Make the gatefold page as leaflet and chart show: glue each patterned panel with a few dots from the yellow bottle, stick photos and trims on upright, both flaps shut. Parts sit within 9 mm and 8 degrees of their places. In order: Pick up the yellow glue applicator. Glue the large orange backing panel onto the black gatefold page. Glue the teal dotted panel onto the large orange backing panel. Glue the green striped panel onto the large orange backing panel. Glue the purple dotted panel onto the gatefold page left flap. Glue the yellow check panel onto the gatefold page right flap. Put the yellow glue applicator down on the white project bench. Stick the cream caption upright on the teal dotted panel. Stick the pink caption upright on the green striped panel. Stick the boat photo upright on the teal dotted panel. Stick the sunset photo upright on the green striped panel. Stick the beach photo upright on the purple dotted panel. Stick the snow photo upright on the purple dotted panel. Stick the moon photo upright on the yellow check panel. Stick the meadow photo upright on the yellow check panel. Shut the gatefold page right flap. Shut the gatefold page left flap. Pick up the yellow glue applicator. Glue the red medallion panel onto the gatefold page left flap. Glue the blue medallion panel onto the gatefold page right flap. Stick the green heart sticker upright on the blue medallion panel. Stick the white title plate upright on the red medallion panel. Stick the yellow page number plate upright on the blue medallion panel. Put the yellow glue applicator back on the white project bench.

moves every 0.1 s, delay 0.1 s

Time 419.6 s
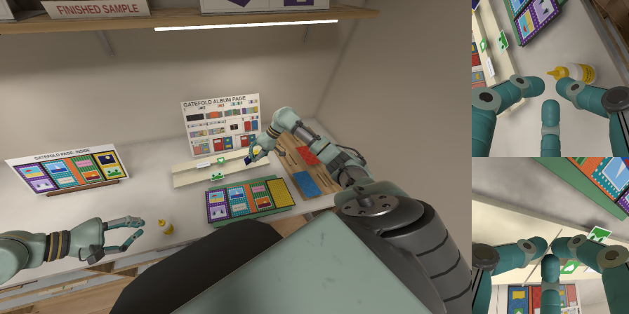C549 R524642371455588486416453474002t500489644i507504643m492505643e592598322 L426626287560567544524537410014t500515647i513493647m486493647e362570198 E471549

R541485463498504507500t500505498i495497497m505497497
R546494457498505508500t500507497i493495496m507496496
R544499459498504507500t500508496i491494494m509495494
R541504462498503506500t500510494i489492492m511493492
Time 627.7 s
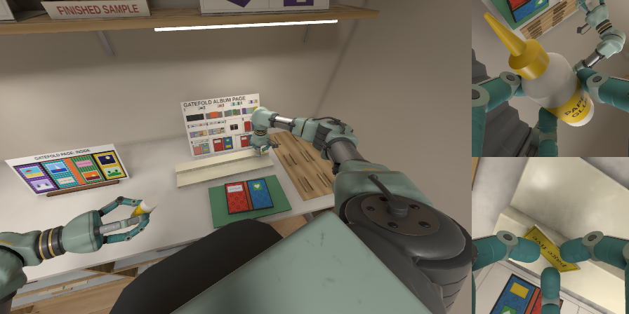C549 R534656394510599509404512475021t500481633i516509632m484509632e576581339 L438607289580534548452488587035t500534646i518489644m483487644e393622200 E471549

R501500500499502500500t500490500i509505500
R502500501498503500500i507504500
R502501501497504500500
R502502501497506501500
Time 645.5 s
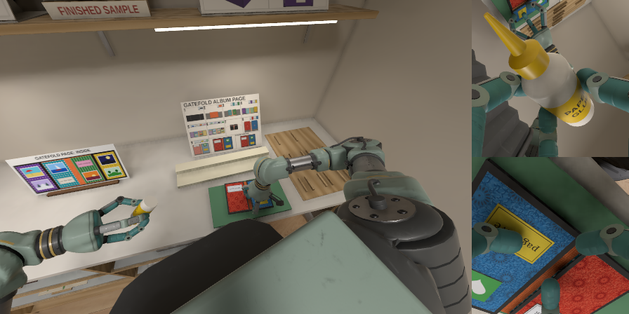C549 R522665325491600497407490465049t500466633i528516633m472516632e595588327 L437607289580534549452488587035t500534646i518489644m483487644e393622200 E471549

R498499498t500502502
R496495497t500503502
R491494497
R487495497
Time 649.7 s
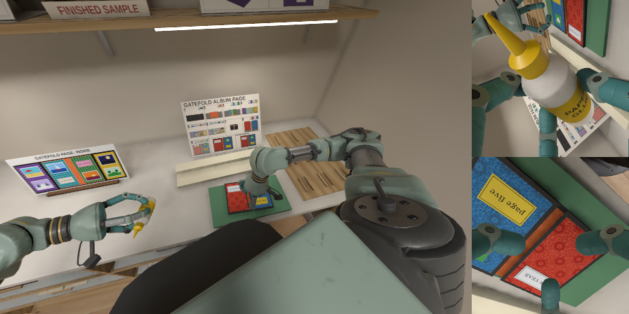C549 R518651324490599497407490465048t500468633i528516633m472516632e593582331 L434613295580540544484586451035t500534646i518489644m483487644e374601201 E471549

L498512503468485484500
L499513503468484484500
L498515502468484484500
L498516502468484484500
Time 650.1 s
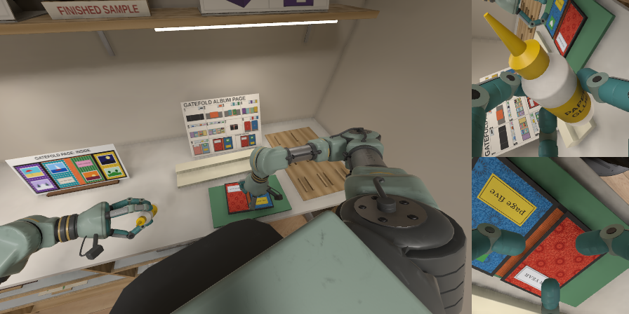C549 R518651324490599497407490465048t500468633i528516633m472516632e593582331 L434618297580541543512559420035t500534646i518489644m483487644e373598202 E471549

L498520503468484484500
L499524503467484484500
L499534503471486486500
L499546503478489489500
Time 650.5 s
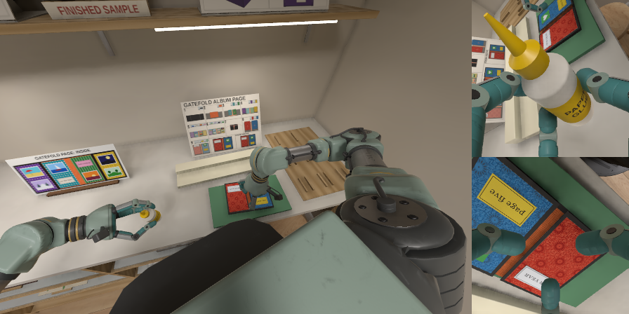C549 R518651324490599497407490465048t500468633i528516633m472516632e593582331 L433626298580542542538517409035t500534646i518489644m483487644e373598204 E471549

L499551501486493493500
L500545500493496497500
L500531499
L501515499
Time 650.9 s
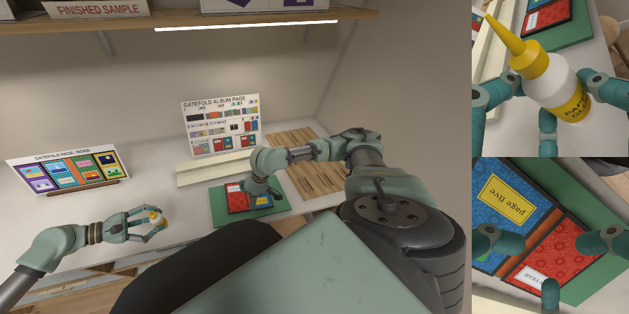C549 R518651324490599497407490465048t500468633i528516633m472516632e593582331 L432643299581543541546498411035t500534646i518489644m483487644e378605205 E471549

hold
hold
hold
hold
hold
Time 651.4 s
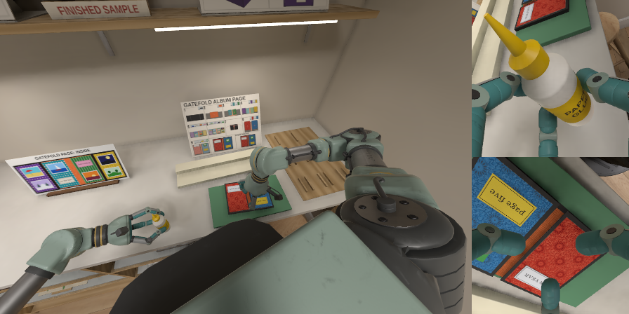C549 R518651324490599497407490465048t500468633i528516633m472516632e593582331 L432646299580543541547499411035t500534646i518489644m483487644e378606205 E471549

hold
L500499500
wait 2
L501498499
hold
L501501499
L501512499
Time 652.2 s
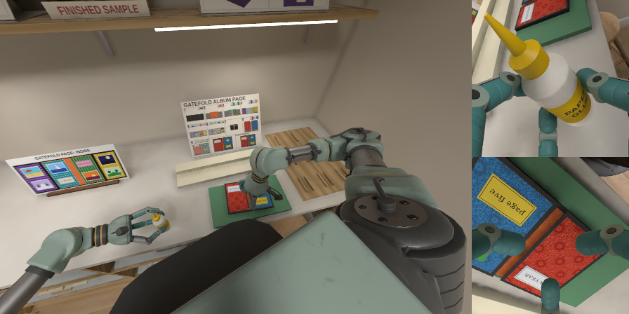C549 R518651324490599497407490465048t500468633i528516633m472516632e593582331 L432646299580543542547499411035t500534646i518489644m483487644e378606206 E471549

L501524499500500501500
L501527499
L501523499
L501516499
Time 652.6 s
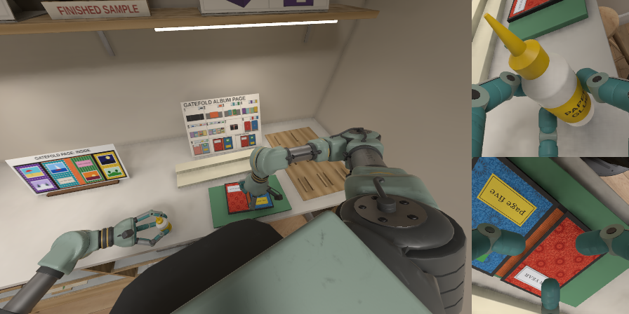C549 R518651324490599497407490465048t500468633i528516633m472516632e593582331 L433656299580544541546499411035t500534646i518489644m483487644e381610207 E471549

L500512499
L500507498
hold
hold
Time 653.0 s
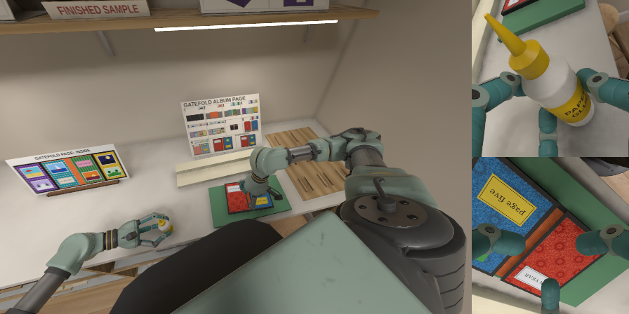C549 R518651324490599497407490465048t500468633i528516633m472516632e593582331 L433659299580544541547499411035t500534646i518489644m483487644e383612207 E471549

Lt500477492i495509496m508513494
Lt500492498i499504499m502505498
Lt500501500i501500500m499500500
Lt500502500i502500500m498500500
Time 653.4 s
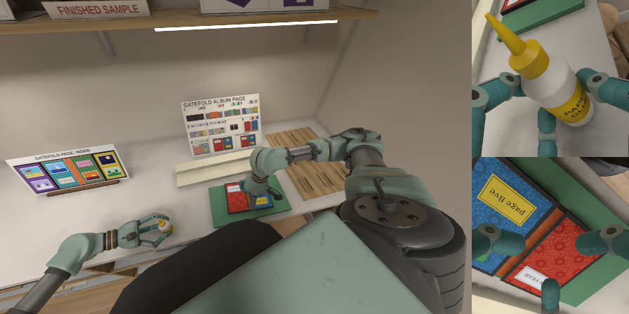C549 R518651324490599497407490465048t500468633i528516633m472516632e593582331 L433659299580544541547499411037t500535646i518488645m483486644e383612207 E471549

Lt500503500i503499500m497499500
Lt500503500i504498500m496499500
Lt500505500i511495501m488496501
Lt500503500i510495502m489496502
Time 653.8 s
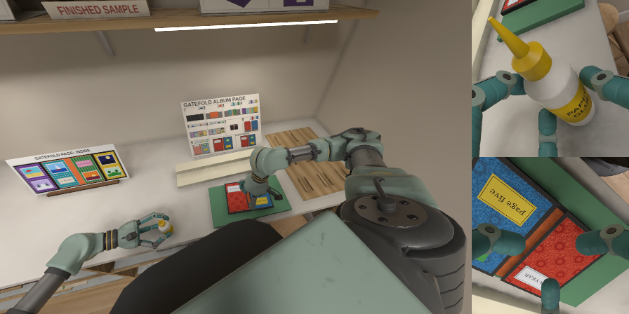C549 R518651324490599497407490465048t500468633i528516633m472516632e593582331 L433658299580544542547499412050t500540646i525485645m475484645e383612207 E471549

Lt500500501i508496502m491497502
Lt500496500
Lt500502500i507496500m493497500
L500498500t500512500i514492500m486493500
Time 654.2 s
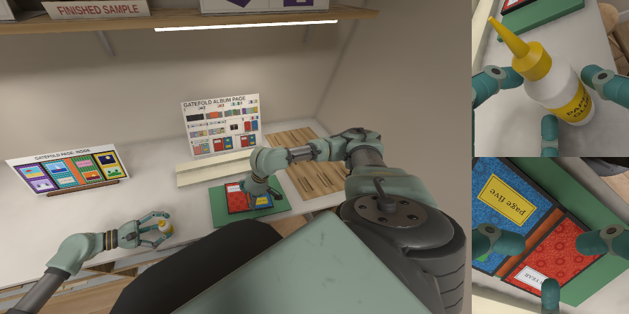C549 R518651324490599497407490465048t500468633i528516633m472516632e593582331 L433658299580544541547499412062t500540646i533481647m467481646e383612207 E471549

L500496500
L500495501
L500495500
L500495500
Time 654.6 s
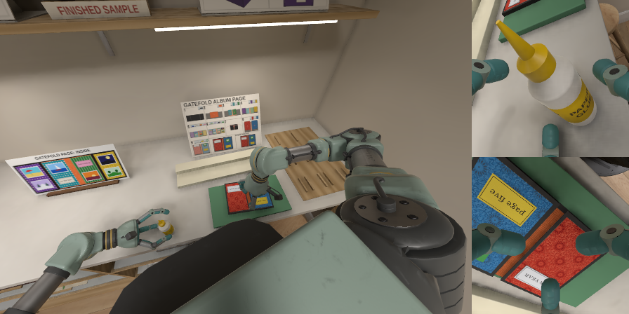C549 R518651324490599497407490465048t500468633i528516633m472516632e593582331 L432657299580544542547499412085t500551647i544475647m457475646e382611207 E471549

L500495500
L500495500
L500495500
L500495500
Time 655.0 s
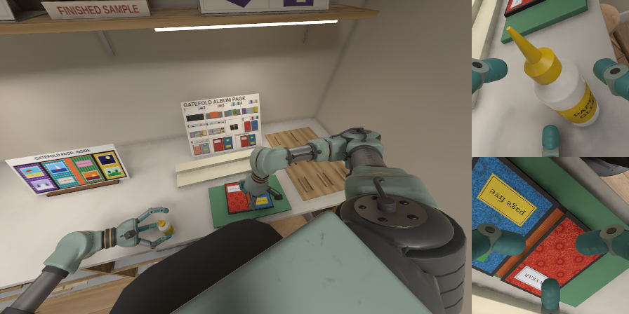C549 R518651324490599497407490465048t500468633i528516633m472516632e593582331 L432656300580544541547499412086t500551647i544475647m456475646e382611207 E471549

L499494500
L494493497
L488490493
L483489491
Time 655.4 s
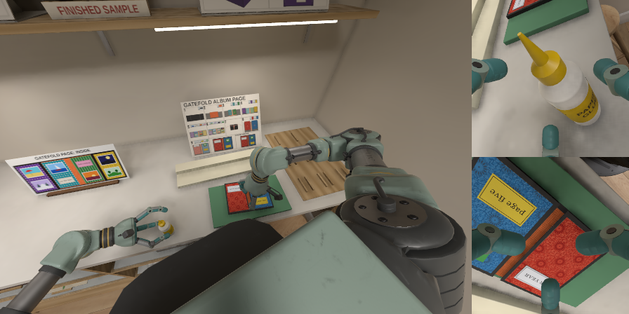C549 R518651324490599497407490465048t500468633i528516633m472516632e593582331 L430654299580544541547499411086t500551647i544475647m456475646e380609206 E471549

L482488490
L482487490
L483485490
L481478489
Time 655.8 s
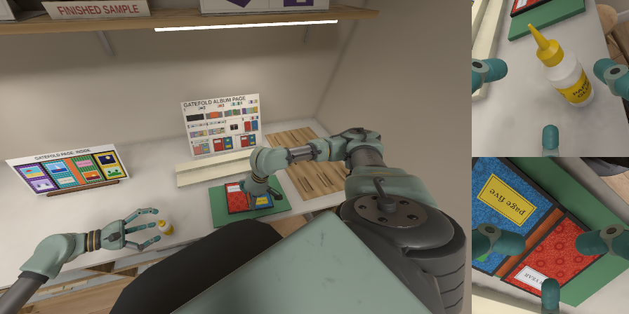C549 R518651324490599497407490465048t500468633i528516633m472516632e593582331 L424650296580544542547499412086t500551647i544475647m456475646e377605203 E471549

L480472488
L480470488
L483474490
L490483493
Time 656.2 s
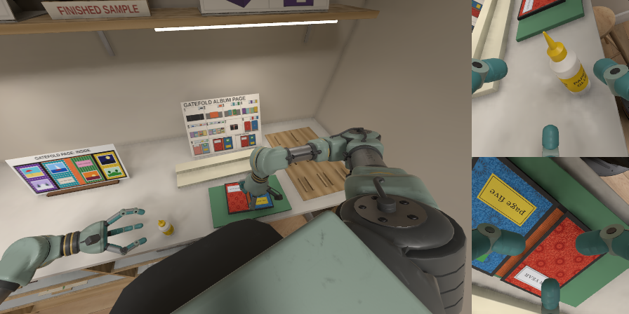C549 R518651324490599497407490465048t500468633i528516633m472516632e593582331 L416640292580544542547499412086t500551647i544475647m456475646e373598199 E471549

L496491497
hold
hold
hold
hold
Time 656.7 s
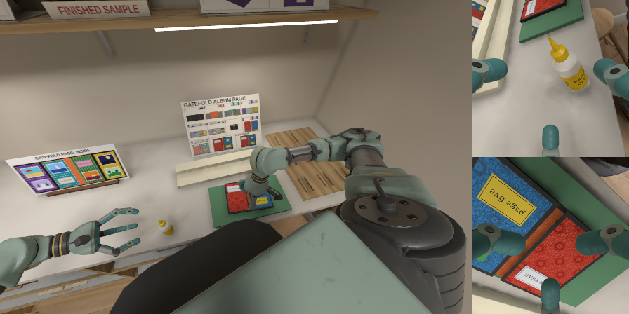C549 R518651324490599497407490465048t500468633i528516633m472516632e593582331 L415638291580544541547499411086t500551647i544475647m456475646e372597198 E471549

hold
hold
L501500499
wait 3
R503485500t500498502i504502505m496502506
